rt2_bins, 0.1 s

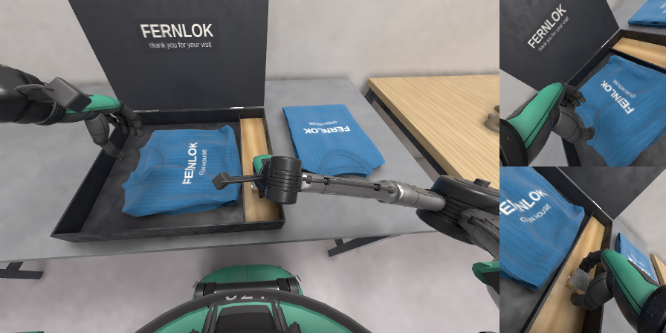R 383 -48 40, 0 0 -100, 100 2 0, 54, tips 15 12 124, 24 81 125, 6 81 125, -10 40 64, -21 39 58. L 418 252 186, -1 0 -100, -99 17 1, 55, tips 15 -12 124, 21 -82 125, 4 -82 126, -13 -82 122, -27 -84 109. Base. Camera 145 -4 459, 58 -3 -81, -5 -100 1

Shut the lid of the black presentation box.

0 128 128 128 128 128 128 112 128 128 128 128 128 128 128 128 128 128 128 128 128 128 128 128 128 128 128 128 128 109 128 128 128 128 128 128 128 128 128 128 128 128 128 128 128 128 128 128
